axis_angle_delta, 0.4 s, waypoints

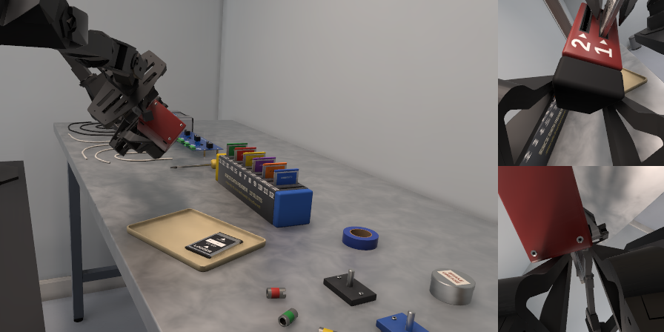R 367 149 195, 32 80 -51, -72 -14 -68, 22. L 426 190 142, 24 -97 -3, -70 -15 -70, 48. Camera 158 -710 326, 45 85 -25, 89 -45 6

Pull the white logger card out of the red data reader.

right position: 0.3 0.2 -0.1; rotation: -0.70 -0.53 -0.48 4.9; gripper: 0.0
left position: -0.1 -0.1 0.0; rotation: 0.33 0.05 -0.94 0.3; gripper: 3.8
